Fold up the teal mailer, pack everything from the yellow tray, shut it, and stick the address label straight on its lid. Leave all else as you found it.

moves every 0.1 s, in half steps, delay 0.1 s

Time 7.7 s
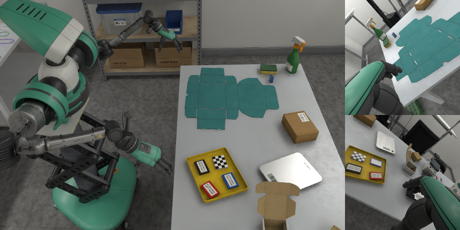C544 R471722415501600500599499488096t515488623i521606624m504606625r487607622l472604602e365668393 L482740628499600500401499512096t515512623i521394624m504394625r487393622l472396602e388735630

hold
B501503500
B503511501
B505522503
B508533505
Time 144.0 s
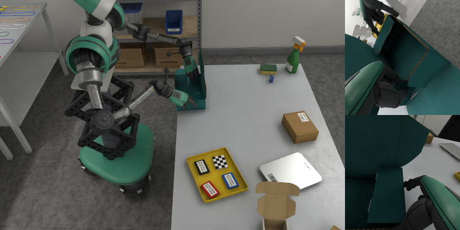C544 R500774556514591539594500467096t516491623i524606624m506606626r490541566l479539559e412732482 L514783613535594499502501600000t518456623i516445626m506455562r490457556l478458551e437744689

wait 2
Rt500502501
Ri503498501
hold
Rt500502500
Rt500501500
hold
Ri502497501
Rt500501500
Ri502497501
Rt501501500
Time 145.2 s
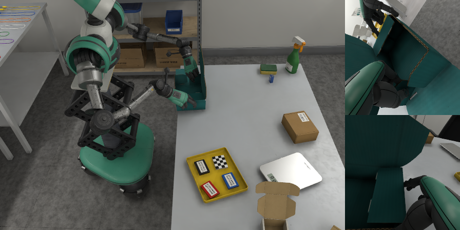C544 R500774556514591539594500467096t515492623i524606624m506606626r490541566l479539559e412732482 L514783613535594499502501600000t518456623i516445626m506455562r490457556l478458551e437744689

Rt501502500
Rt501502501
Ri503496502
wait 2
Rt501501500
R501500504
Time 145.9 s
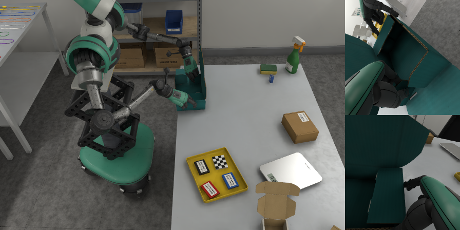C544 R500774556514591539594500467096t516492623i524605624m506606626r490541566l479539559e412732482 L514783613535594499502501600000t518456623i516445626m506455562r490457556l478458551e437744689

hold
Rt500501500i503498501
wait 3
Ri503498501
hold
hold
Rt500502501
hold
hold
Rt500501500
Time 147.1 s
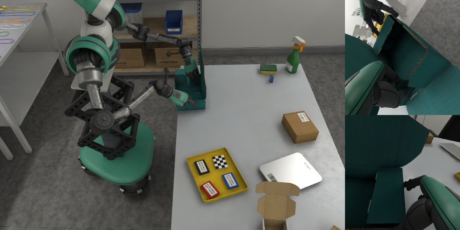C544 R500774556514591540594500467096t516491623i524605624m506606626r490541566l479539559e412732482 L514783613535594499502501600000t518456623i516445626m506455562r490457556l478458551e437744689

hold
hold
hold
Ri503499501
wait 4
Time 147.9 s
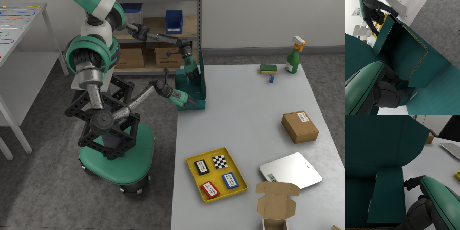C544 R500774556513591540595500467096t516491623i524606624m506606626r490541566l479539559e412732482 L514783613535594499502501600000t518456623i516445626m506455562r490457556l478458551e437744689

hold
R503498506497496497500
R505496506496494496500
R507494507493492493500
R507494510492492491500
R505494511490492490500
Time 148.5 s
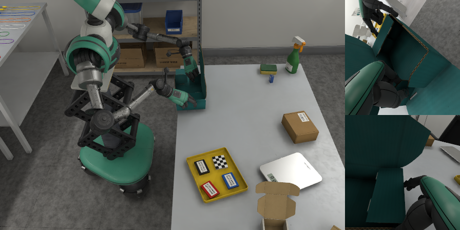C544 R501774556515592537595497470096t516491623i523605624m506606626r490541566l479539559e412732482 L514783613535594499502501600000t518456623i516445626m506455562r490457556l478458551e437744689

R504494513489490491500
R504496513486488494500
R504496516485486495500i505499500
R504496519482486495500i506498500
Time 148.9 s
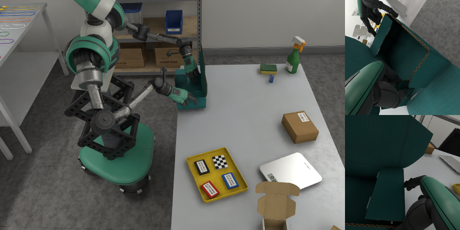C544 R501773557519593530596489475096t516491623i522606624m506606626r490541566l479539559e413733483 L515783613535594499502501600000t518456623i516446626m506455562r490457556l478458551e437744689

R502496520480484497500t499501500i506497501
R502496520479484498500i506495502
R502498523479482501500i506492503
R502500523480482502500i507491503
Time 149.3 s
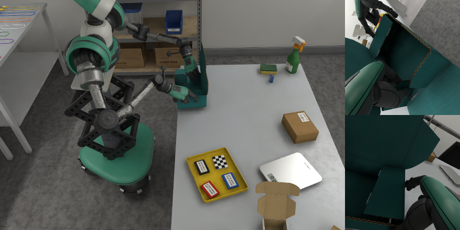C544 R502772558519596519597483485096t515492623i521607624m506606626r490541566l479539559e416734484 L515782613535593499502500600000t518457623i516446626m506455562r490457556l478458551e437744690

R501500524480482502500i507491503
R501502524480482505500t500501500i508491502
R501504527481480506500t500501500
R502504526483478508500
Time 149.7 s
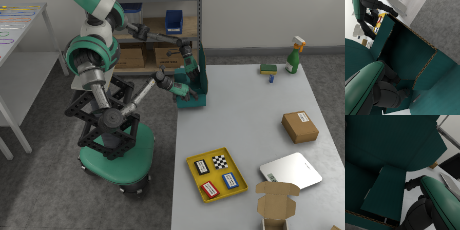C544 R502772560517598506598483496096t515491623i520602625m506606626r490541566l479539559e420735487 L515782613536593499501500600000t520457623i516446625m506455562r490457556l478458551e437744690

R501504527483478508500i509497501
R501506527483478511500
R499508525484480512500t500497501i510501500
R498508527487480512500t500496500i511503499
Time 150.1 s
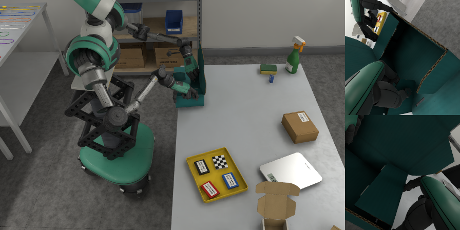C544 R502773561512599495599488508093t515492623i520593627m506606626r490541566l479539559e425736490 L515783614535594500501499600000t523458623i517449625m506455562r490457556l478458551e437744690

R496508528488480511500t500497500i512506499 Lt498464479i508534478
R495510527i512506499
Ri513506499
R495512524500490506500i513508498
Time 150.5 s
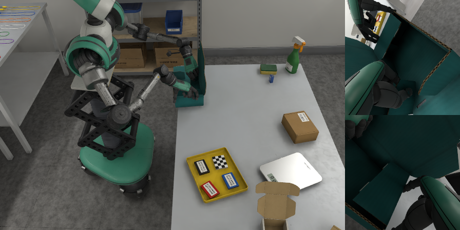C544 R502773561508599487599494515096t515488623i520592628m506606626r490541566l479539559e428735492 L515783614535594501501499600000t525459624i517451624m506455562r490457556l478458550e437744690

Ri514509497
Ri515510497
hold
Ri516508498
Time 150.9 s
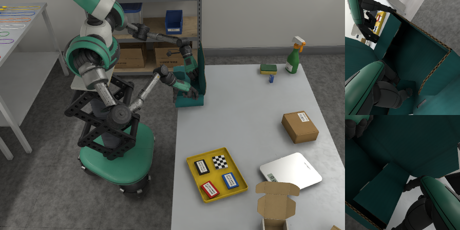C544 R502773562508599487599494515096t515488623i520594627m506606626r490541566l479539559e428735492 L515783614535594501501499600000t525459624i517451624m506455562r490457556l478458550e437744690

hold
Ri517508497
Ri518509497
hold
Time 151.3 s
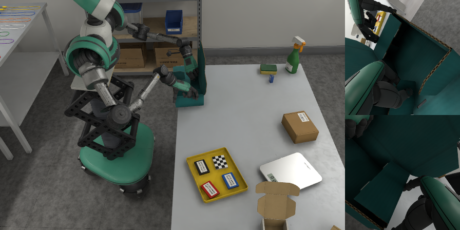C544 R502773562508599487599494515096t515488623i520595627m506606626r490541566l479539559e428735492 L515783614535594501501499600000t525459624i517451624m506455562r490457556l478458550e437744690

Ri519507497
Ri519507496
Ri520508496
Ri520506498
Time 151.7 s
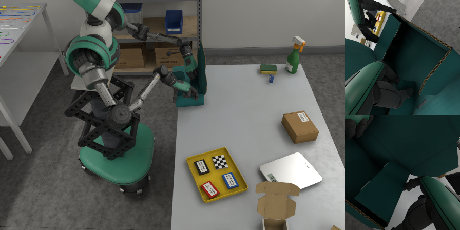C544 R502773562508599487599494515096t515488623i521597626m506606626r490541566l479539559e428735492 L515783615535594501501499600000t526459624i517452624m506455562r490457556l478458550e437744690

Ri520504498
hold
Ri520504497
Ri520503498
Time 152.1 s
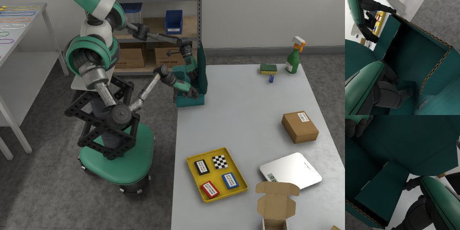C544 R502773562508599487599494515096t515488623i522599626m506606626r490541566l479539559e429736492 L515783615535594501501499600000t526460624i517453623m506455562r490457556l478458550e437744690

Ri520504497
Ri520503498
Ri519502498
Ri519500499
hold
Ri518500499
Ri518500499
Ri518499499
Ri518499500
hold
Ri518500499
Ri518502498
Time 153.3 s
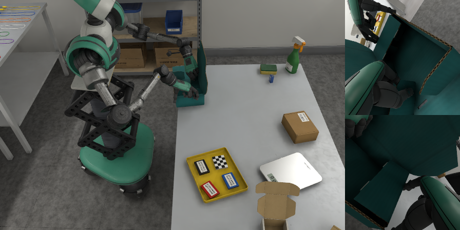C544 R502773562508599487599494515096t515488623i522597627m506606626r490541566l479539559e429736492 L515783615535594501501499600000t526460624i517453623m506455562r490457556l478458550e437744690

Ri519503497
Ri519507496
Ri519509495
Ri520510495
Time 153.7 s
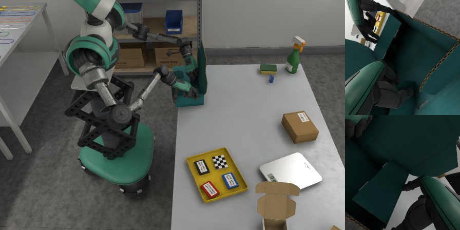C544 R502773562508599486599494515096t515488623i523596627m506606626r490541566l479539559e429736492 L515783615535594501501499600000t527460624i517453623m506455562r490457556l478458550e437744690

Ri520512494
R495508521503490506500i521513493
R495508515507490507500i521514493 L493520490
R495506510511492506500i522515492e496490487 L493520493
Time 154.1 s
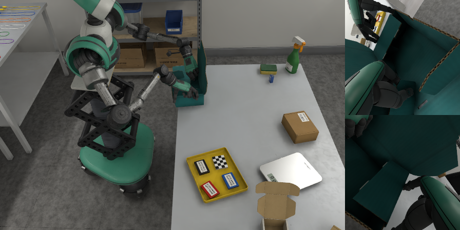C544 R502773562507599487599494515096t515488623i523598627m506606626r490541566l479539559e428735492 L515783615535594501501499600000t526460624i517453623m506455562r490457556l478458550e437744690

R498506507512492507500i521515492e493488484 L495520494
R498502507511492506500m500499500 L495520494
R500500508511492506500t500501500
R500500508510492505500t500503501i515505496m500497500
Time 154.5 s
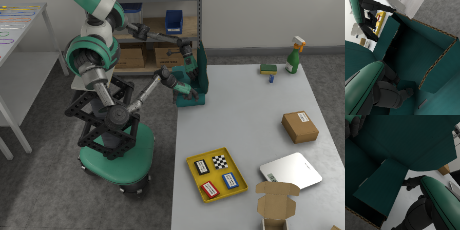C544 R502774560505600494599496514096t515488623i530607624m506606626r490541566l479539559e427733489 L515783615535594501501499600000t527459624i517453623m506455562r490457556l478458550e437744690

R503500509508492503500
R502500511507492502500t500504501i500497501m500497500
R504498513507494502500t500505502i494495502m501500500
R504498513506494503500t500512502i494492502m500497500r500500499l500500499
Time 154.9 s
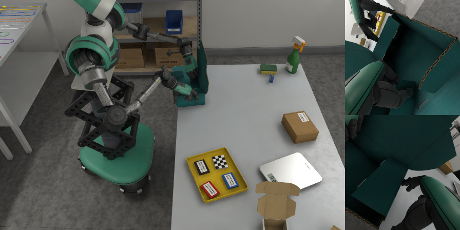C544 R502774560503600499599497515096t515492624i529606624m506603626r490541566l479539559e425733488 L515783615535594501501499600000t527459624i517453623m506455562r490457556l478458550e437744690

R504500507504494502500t500520503i497489503m500492501r500500497l500500497
R504502502504496502500t501526502i499487503m500488501l501500497
R504502502504498502500t502534497i500482502m500483500r500500497
R504504502506498503500t501523497i500486501m500489499r500500497l501501498
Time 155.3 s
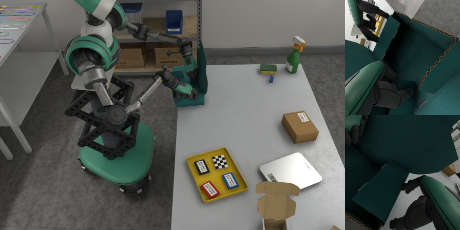C544 R503773561503600502599497517064t516515627i522594627m506594626r490540563l479539556e425732488 L515783615535594501502499600000t527459623i517452623m506455562r490457556l478458550e437744690

R504504502t499483498i502500498m500500499r500500499l501500500
R504504502504500502500t499479500i502498497m500498500r500500502l500499504
R506502500504500502500t499476500i503505497m500504500
R506502500504500502500t500494499i503502497m500498500l500500503
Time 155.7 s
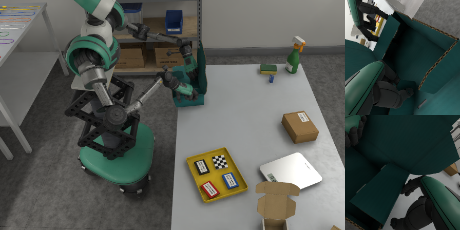C544 R503774561502600505599497517059t515511625i522584626m506587626r490540563l479539558e425732487 L515783615535594500502499600000t527459623i517452623m506455562r490457556l478458550e437744690

R507500502504500502500t500494499i503507498m500503499r500500502
R507500502504500502500t500499500i503505499m500500499r500500502
R506500503504498502500
R506498503504498502500t500501500i501500501
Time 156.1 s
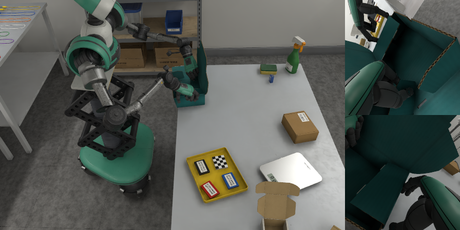C544 R504774561501600508599498516067t515505625i523586624m506588625r490540565l479539559e425732487 L515783615535594500502499600000t527459623i517452623m506455562r490457556l478458550e437744690

R507498504504498502500t500507500i501497501m500497500
R507500504504500502500t501514499i500493501m500494500r500500497l500500498
Rt501520498i500491500m500490499l500500497
Rt500497500i501504501m500500501r500500501l500500501
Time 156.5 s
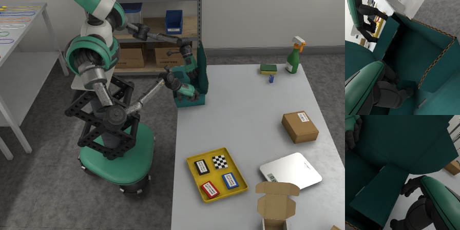C544 R505774561500599510599498517053t516514624i522581625m506584625r490540564l479539558e425732487 L515783615535594500502499600000t527459623i517452623m506455562r490457556l478458550e437744690

Ri502507500r500500502l500500502
Ri503509500m500505501l500500502
Ri503508500r500500501
Ri503508500
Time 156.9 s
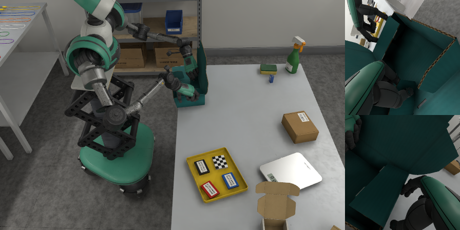C544 R505774561500599510599498516059t515509625i522582625m506585626r490540565l478539560e425732487 L515783615535594500502499600000t527459623i517452623m506455562r490457556l478458550e437744690

hold
Ri504507500
Ri504507500
R501500504501498501500
R501500504501500501500i504507499
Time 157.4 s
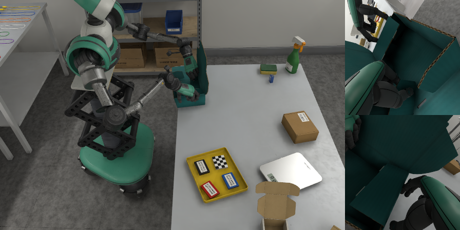C544 R505774561500599510599498516062t515508625i523585626m506586626r490540566l478539560e425732487 L515783615535594500502499600000t527459623i517452623m506455562r490457556l478458550e437744690

R503500506500510500500
R503500509499522499500
R501500510499530499500
R501500510497530497500
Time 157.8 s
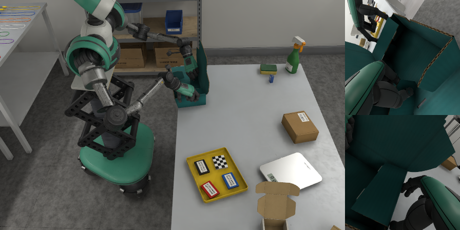C544 R505774561501599510600498506063t515508625i524587625m506586626r490540566l478539560e425733488 L515783615534594500502499600000t527459623i517452623m506455562r490457556l478458550e437744690

R501498504490526490500
R499496501484522482500i501502500
R496494498480518475500i499500500m500499500
R494492500480512472500t504505500i497495500m500497499r500500499l500500499
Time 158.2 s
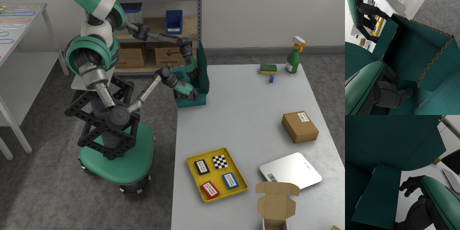C544 R505773561511599502599489490065t511508624i527591625m506586626r490540566l478539560e426737492 L515783615534594500502499600000t527459623i517452623m506455562r490457556l478458550e437744690

R494492503483504470500t504510500i497492501m500495499r500500497l501500497
R494492503485496470500t503499500i498496501m500501500r500500501l501500500
R494494505490488471500t504496500r500500501e482492484
R496496507494482476500t504494500l500500502e481486477
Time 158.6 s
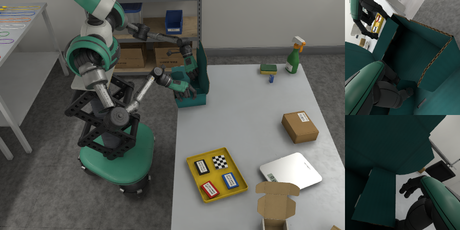C544 R504771561531594491594468492057t513512624i523585626m506583625r490540565l479539558e424739493 L515783615534594500502499600000t527459623i517452623m506455562r490457556l478458550e437744690

R495498510498474483500t505495500
R497502511499468490500
R497502511500464494500t505496500
R497504511501462499500
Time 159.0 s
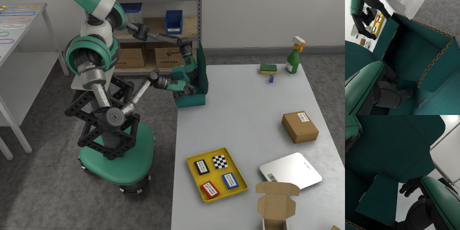C544 R504769563543590496590458511062t513509624i523586626m506585625r490540566l479539560e421735487 L515783615534594500502499600000t527459623i517452623m506455562r490457556l478458550e437744690

R497504511501460501500t505497500
R500504511500460503500
R498504510501462504500t505499501
R498504510500462506500
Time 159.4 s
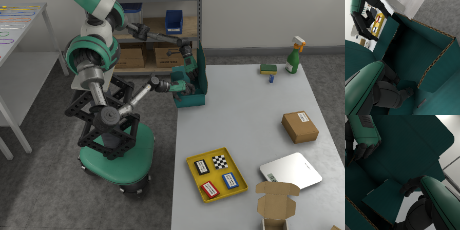C544 R503770566542590507584458536064t514506624i523586626m506585625r490540566l479539560e418728481 L515783614535594500502499600000t527459623i517452623m506455562r490457556l478458550e437744690

R498502510500462506500
R500502508501462507500t505500500
R498504507502464511500t505501500
R500504506504466513500
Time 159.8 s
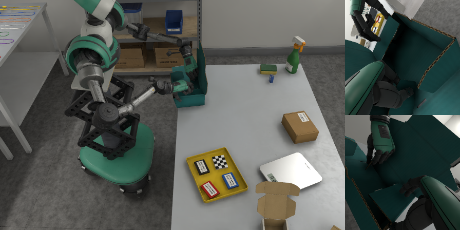C544 R502770568534592518572462558064t515506625i523586626m506585625r490540566l479539560e419721478 L515783614535594500502499600000t527459623i517452623m506455562r490457556l478458550e437744690

R500504506507470516500t505502500
R501504504508474520500e537448501
R504502502507484516500t504502500
Rt504502500
